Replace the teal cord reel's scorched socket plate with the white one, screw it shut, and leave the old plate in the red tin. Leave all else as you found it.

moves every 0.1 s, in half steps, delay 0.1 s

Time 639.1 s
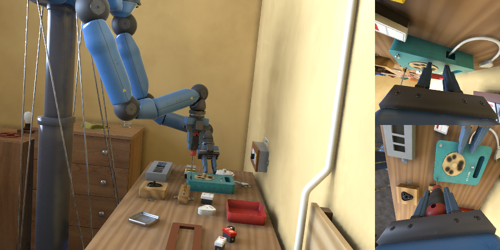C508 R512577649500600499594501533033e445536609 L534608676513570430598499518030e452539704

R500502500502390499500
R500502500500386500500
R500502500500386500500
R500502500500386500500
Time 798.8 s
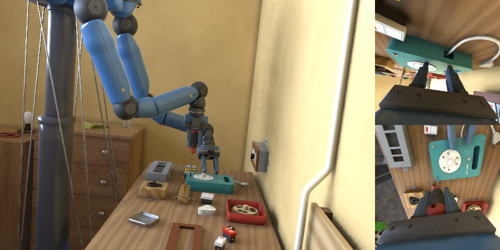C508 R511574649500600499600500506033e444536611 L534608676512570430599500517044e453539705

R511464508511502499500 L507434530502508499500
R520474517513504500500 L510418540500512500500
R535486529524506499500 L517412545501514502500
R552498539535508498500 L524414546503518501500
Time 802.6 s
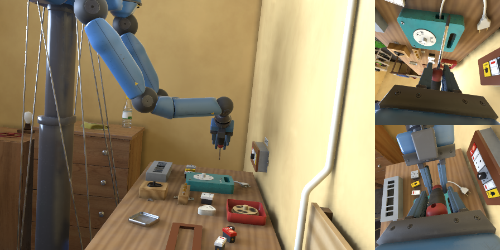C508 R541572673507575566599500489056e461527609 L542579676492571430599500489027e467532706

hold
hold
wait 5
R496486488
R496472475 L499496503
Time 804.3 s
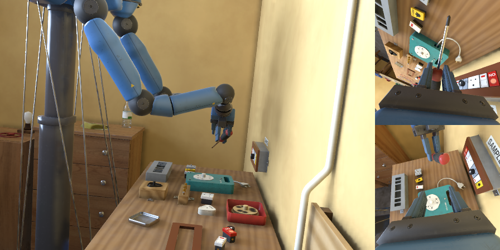C508 R540559662507575566599500489056e459529604 L544576702495584446595521523027e470530713

L507530588540434524500
L507536587538432521500
L507548582538430516500
L507564575538430512500
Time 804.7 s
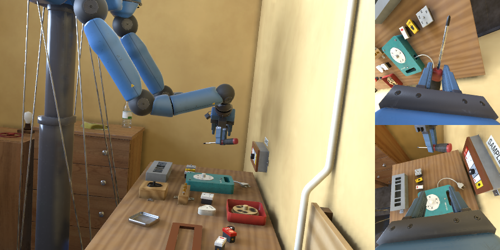C508 R540559662507575566599500490056e459529604 L546584724498596473560523577027e472528715

L506582560536430508500
L504594543531436504500
L501600524522458500500
L500596509512480498500
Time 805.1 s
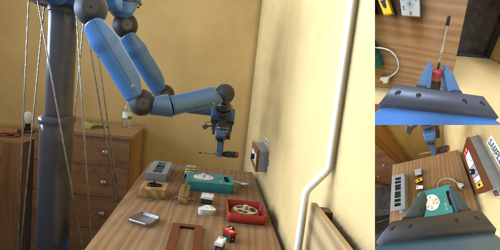C508 R540560662507575566599500490056e459529604 L547601736499600495518505598027e473528715

L501574502
L502548499
L499532498
L499524498
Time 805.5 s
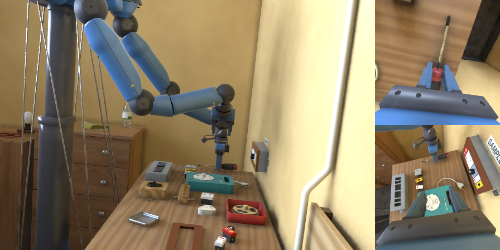C508 R540560662507575566599500490056e459529604 L548618737500600500510500600027e479523717

L499512498
hold
hold
hold
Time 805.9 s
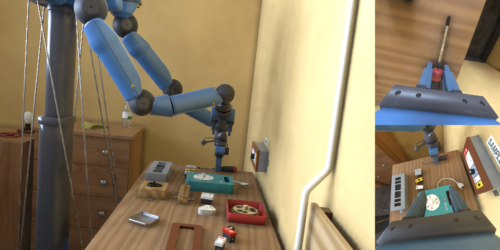C508 R540560662507575566599500490056e459529604 L548620737500600500510500600027e482520717

L500500500500500500518
hold
R500498500
hold
hold
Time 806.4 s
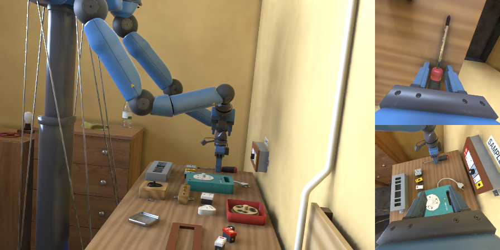C508 R540559662507575566599500490056e459529604 L548621737500600500510500600045e482520717

hold
L498480501
L500456500
L500430500
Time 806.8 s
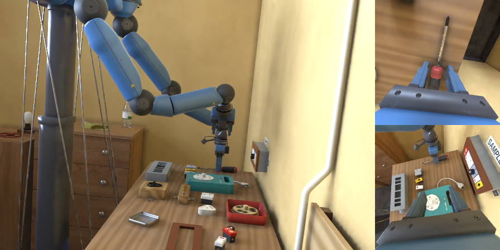C508 R540559662507575566599500490056e459529604 L548619737500600500510500600045e480522717

L497412499
L497418499
L497438499
L500468500
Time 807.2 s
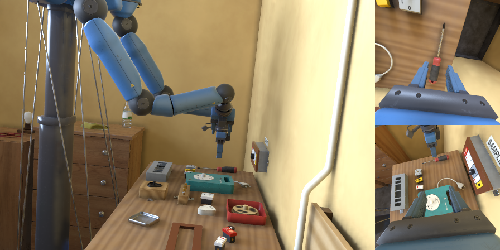C508 R540559662507575566599500490056e459529604 L548602737501600500510500600045e472528714

L500490500
hold
L500500500
hold
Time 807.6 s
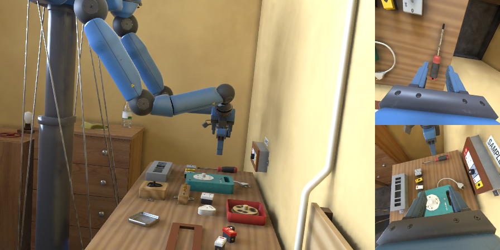C508 R540559662507575566599500490056e459529604 L548598737500600500510500600045e471529714

hold
hold
hold
hold
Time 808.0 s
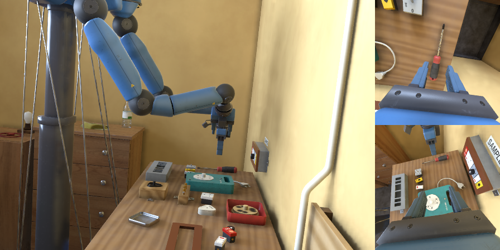C508 R540559662507575566599500490056e459529604 L547598737500600500510500600045e471529714

hold
hold
hold
hold
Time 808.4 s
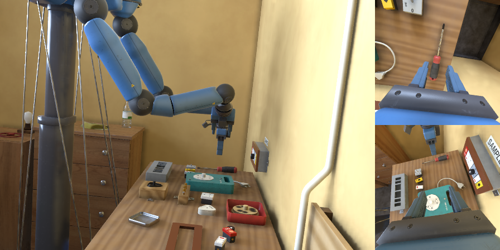C508 R540559662507575566599500490056e459529604 L548598737500600500510500600045e471529714

hold
hold
hold
hold
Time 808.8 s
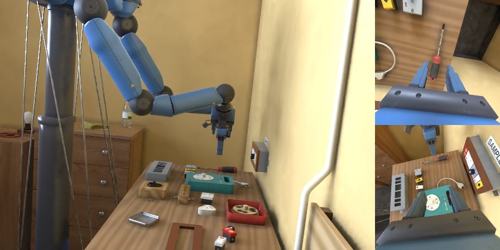C508 R540559662507575566599500490056e459529604 L548598737500600500510500600045e471529714

done
